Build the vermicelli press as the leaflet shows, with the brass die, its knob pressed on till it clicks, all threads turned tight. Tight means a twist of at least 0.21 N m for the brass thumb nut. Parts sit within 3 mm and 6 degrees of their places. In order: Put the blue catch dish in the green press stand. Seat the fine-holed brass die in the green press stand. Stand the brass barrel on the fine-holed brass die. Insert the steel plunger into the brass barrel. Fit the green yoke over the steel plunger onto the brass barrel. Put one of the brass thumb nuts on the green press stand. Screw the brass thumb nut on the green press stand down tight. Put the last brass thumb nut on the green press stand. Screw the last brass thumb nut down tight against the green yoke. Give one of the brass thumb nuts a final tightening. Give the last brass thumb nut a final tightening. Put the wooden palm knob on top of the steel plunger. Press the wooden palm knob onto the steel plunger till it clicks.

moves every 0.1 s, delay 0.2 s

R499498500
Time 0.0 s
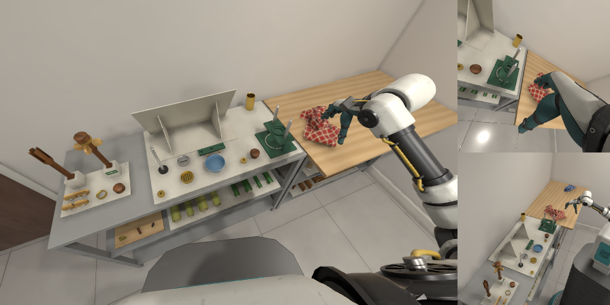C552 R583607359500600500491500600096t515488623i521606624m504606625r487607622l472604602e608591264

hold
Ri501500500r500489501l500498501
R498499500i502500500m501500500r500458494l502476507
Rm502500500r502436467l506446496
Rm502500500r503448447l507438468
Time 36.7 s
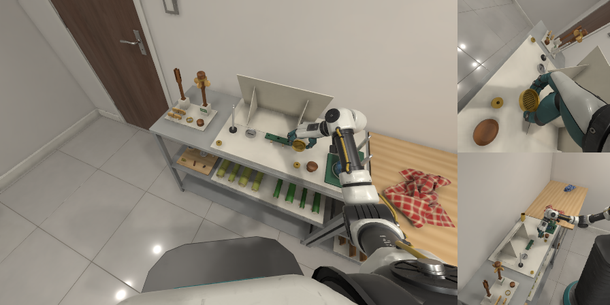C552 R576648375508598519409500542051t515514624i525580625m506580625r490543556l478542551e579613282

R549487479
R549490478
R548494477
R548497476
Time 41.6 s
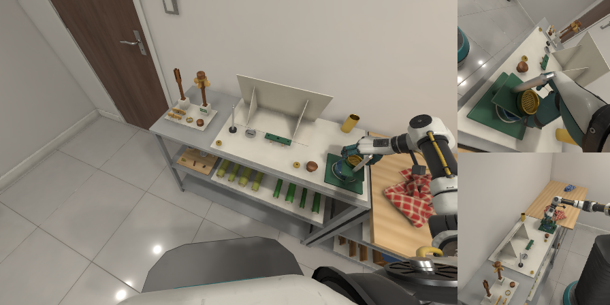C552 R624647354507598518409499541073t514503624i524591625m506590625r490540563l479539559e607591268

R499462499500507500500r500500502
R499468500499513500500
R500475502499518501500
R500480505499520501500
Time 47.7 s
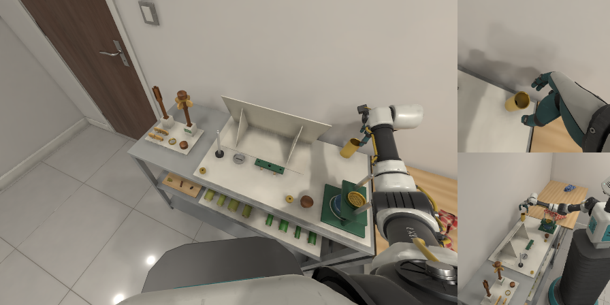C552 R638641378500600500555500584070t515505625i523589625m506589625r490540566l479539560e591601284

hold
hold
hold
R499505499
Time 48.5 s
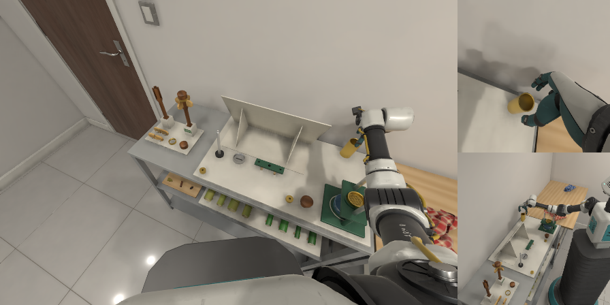C552 R637646380500600500557500582070t515505625i523589625m506589625r490540566l479539560e587602287

R499514499
R498505499
hold
R499498498
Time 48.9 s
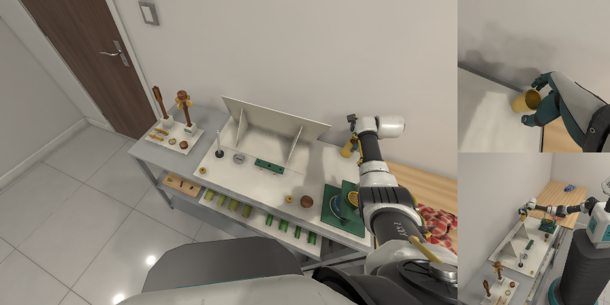C552 R637654380500600500557500582070t515505625i523589625m506589625r490540566l479539560e585603289

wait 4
R499497499
hold
hold
hold
Rt500511500i500487500m500488500
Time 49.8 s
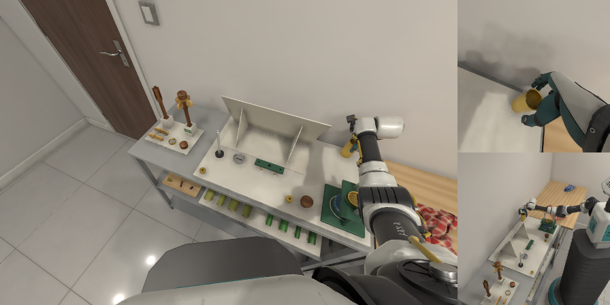C552 R638654380500600500557500582070t515505625i523589625m506589625r490540566l479539560e585603289

hold
Rt500511500i500488500m500488500
Rt500510500m500493500
Rt500508500i500501500m500495500
Rt500504499i500497500m500496499r500500499l500500499
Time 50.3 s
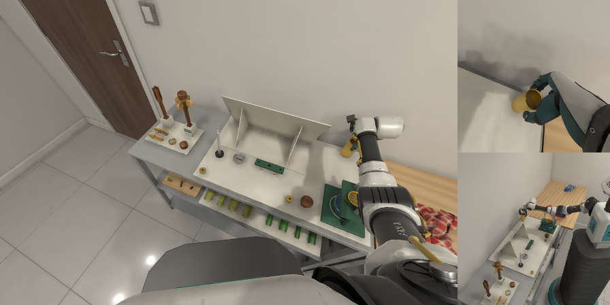C552 R638654380500600500557500582048t515515625i524578625m506578626r490540566l479539560e585603289

Rt502520495i499488498m500489496r500500497l500500498
Rt503535489i498480496m500481493l501500497
R499494499t504539487i498480495m500480493r500500497
R499487499t504541485i498478494m499478492r500500497l501501497
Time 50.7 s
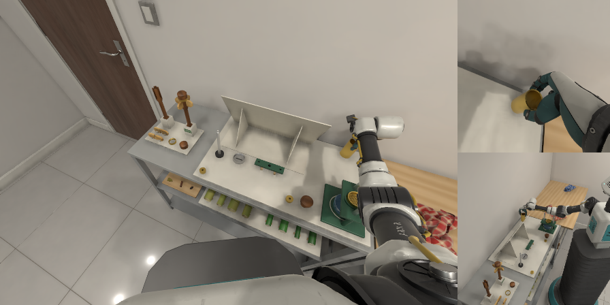C552 R638654380500600500557500582043t515518624i524575625m506575625r490540565l478539559e585603289

R500477497500503500500t504541485i498477494r500500497
R500467494500507500500i497478494r500500497l500500498
R502457490500511500500t503538487i497479495m500479493r500500497l500500498
R503449487500515499500t503534489i497481495m501481494l500500498
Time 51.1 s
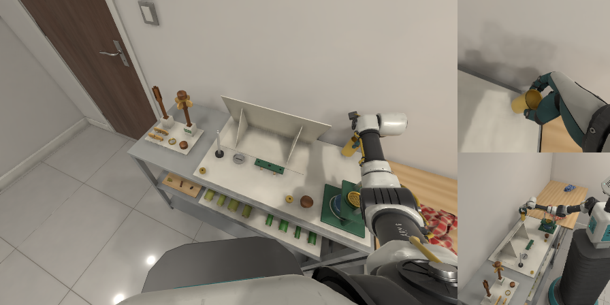C552 R637649379499600500559500581041t515519624i525575625m505575625r490540561l479540555e585603288

R504448485500517499500t502531491i498483496m501483495r500501497l500501498
R503451484500517500500t502528493i499485497m501485496l500501498
R503459486500514500500t501525493i499486497m500486496
R502469489500510500500t501524494i498487497m500487496r499501499l500501499
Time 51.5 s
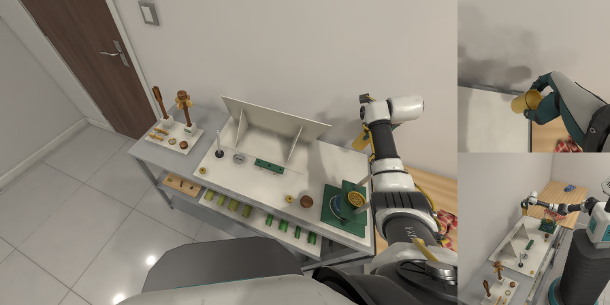C552 R639631375500600500574500567042t515518624i524575625m506575625r490541558l479540553e590601285

R501482493499505500500t501522495i498488498l500501499
Rt502525494i498487498m500486496
R499495499t502529492i498485497m500485495r500501499
Rt502531492i498484497m500484495
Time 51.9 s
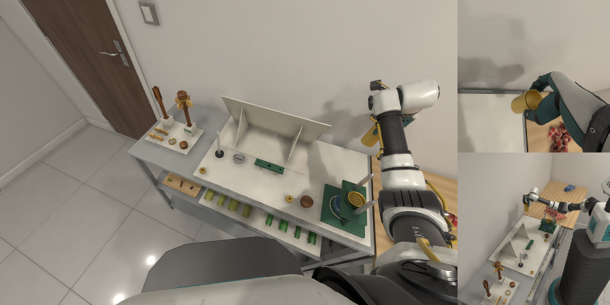C552 R640621371500600500582500558042t515517624i524574625m506575625r490542557l478541551e593598284

Rt503531491i498484496r500501499
Rt503532491
Rt503531491
R498498498
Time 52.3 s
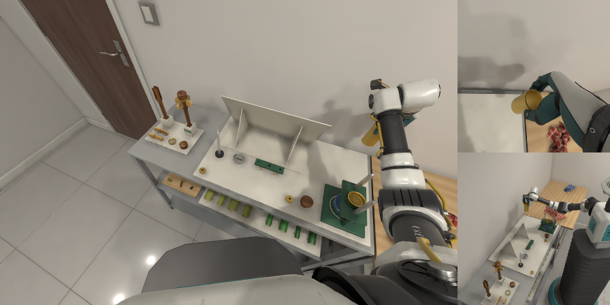C552 R640621371500600499582500558042t515518624i524574625m506575625r490543556l478542551e592598285

hold
Rt503530492
hold
hold
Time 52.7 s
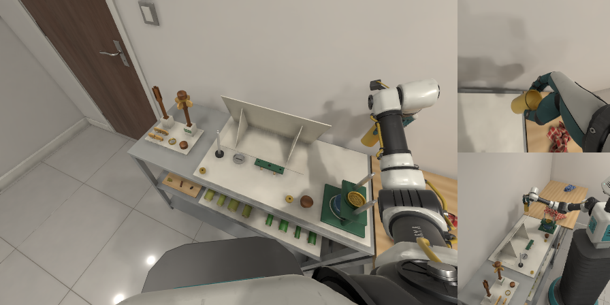C552 R640621371500600499582500558042t515517624i524574625m506574625r490543556l478542551e593598285

Rt503528493i498486497m500486496 B499502499
B498510497
Rt503527493 B495521494
B492533491
B489542489
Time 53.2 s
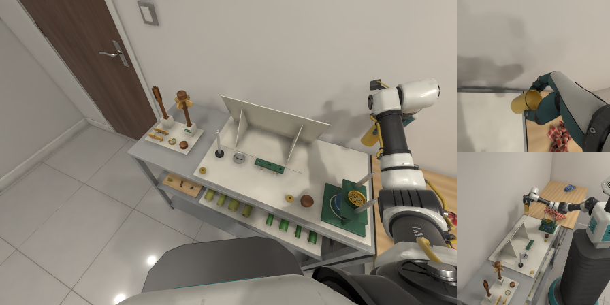C552 R639622371500600499582501558042t515517624i524574625m506574625r490543556l478542551e592598285

B487551487
B486556485
B486560483
R501499500 B486561483
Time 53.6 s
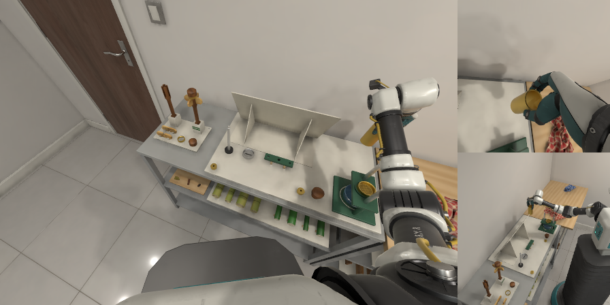C552 R639621371500600499582500558042t516517624i524574625m506574625r490543556l478542551e595598286

B486560483
B486557484
B487552486
B489545488
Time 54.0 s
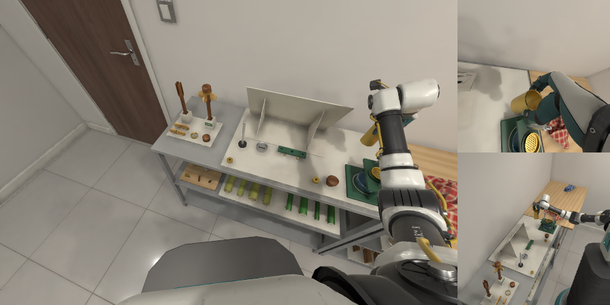C552 R640621371500600499582500558042t516517624i524574625m506574625r490543556l478542551e595598287

B491536490
B494525493
B496514496
hold
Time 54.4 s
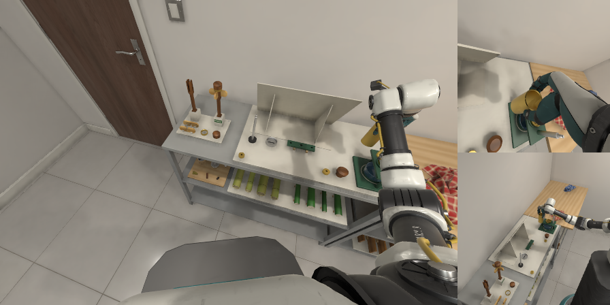C552 R641621371500600500582500558042t516517624i524574625m506574625r490543556l478542551e595598286

hold
hold
hold
hold
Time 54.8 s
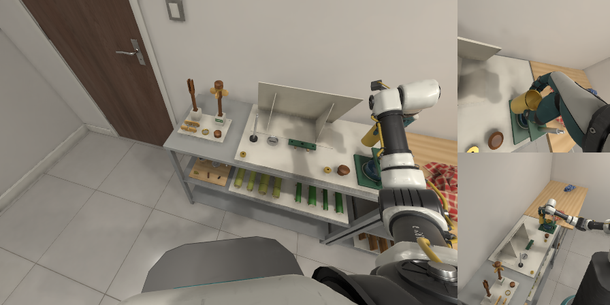C552 R641622371500600499582500558042t516517624i524574625m506574625r490543556l478542551e592598285

hold
hold
Rt501526494m500487496
hold
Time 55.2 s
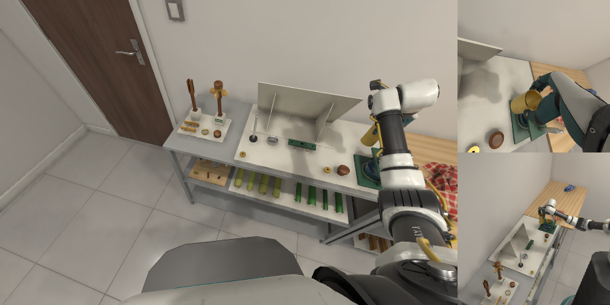C552 R640621371500600499582500558042t516517624i524574625m506574625r490543556l478542551e593598285

hold
R501493495500503500500t502527493
R504488490500506500500
R511480481501509500500t503528493m500486496
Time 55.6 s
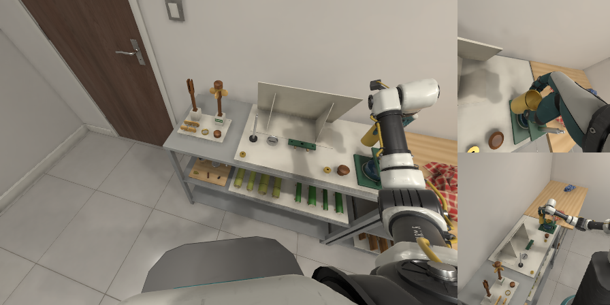C552 R640621371500600499582500558042t515517624i524574625m506574625r490543556l478542551e592598285

R517477472501512500500t503530492i497485496m499485495
R524485466500515499500
R526499466500515500500
R526515473500510500500t503531491
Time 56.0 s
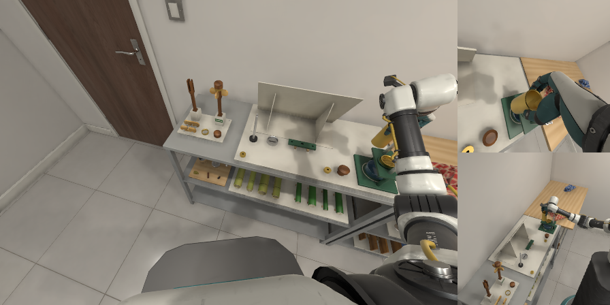C552 R645615363500600500589500545042t515517624i524574625m506574625r490543556l478542551e598595280

R525523481500503500500t503533491i499484496m501484495
R518522489500498500500i499483496
R512514495500496500500
R504505498
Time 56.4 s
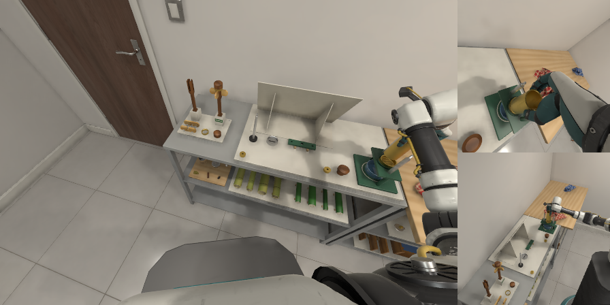C552 R656622354500600500594500535042t516517624i524574625m506574625r490543556l478542551e605592270

R500500499500498500500t502531492i497484497m499485495
Rt502529492i497485496
hold
Rt502528493i498486497m500486496
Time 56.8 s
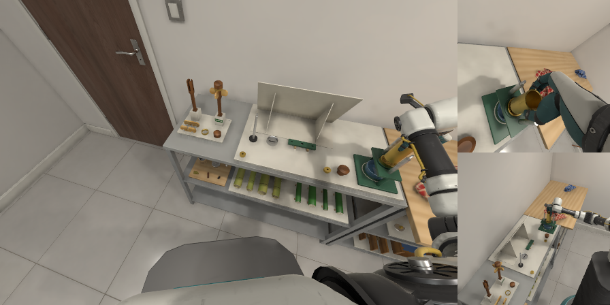C552 R658625353500600500592500539042t515517624i524574625m506574625r490543556l478542551e607591267

R499500498
R498504498501500499500t502530492i498485497
R498507498
R498507499501500500500
